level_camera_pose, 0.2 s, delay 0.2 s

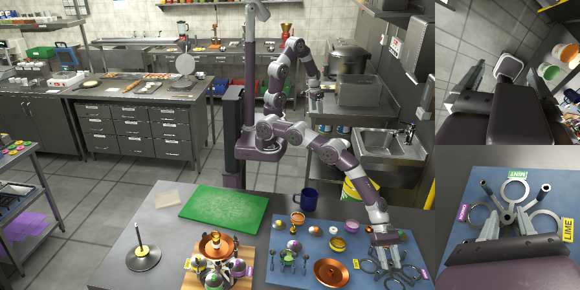R 611 1007 787, 7 70 -71, -100 0 -10, 39. L 596 807 1809, 15 98 -15, 10 -16 -98, 94. Base. Camera 1041, -2 50 87, 100 5 0
R653752447507570429400500490039 L649702702515598485510484402094 B500500500

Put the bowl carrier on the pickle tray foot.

R653752447507570429400501490000
